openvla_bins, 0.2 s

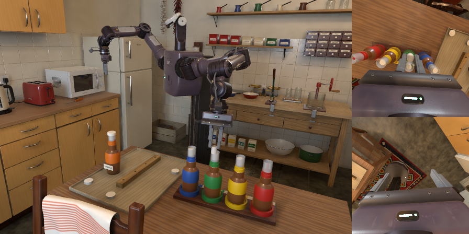R -500 -322 1759, -2 96 29, -33 -29 90, 110. L 146 105 930, -11 99 5, -95 -12 28, 21. Base. Camera 646, 3 -96 -29

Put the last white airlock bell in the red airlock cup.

128 128 128 128 128 128 255 166 126 123 129 109 122 42 128 128 128
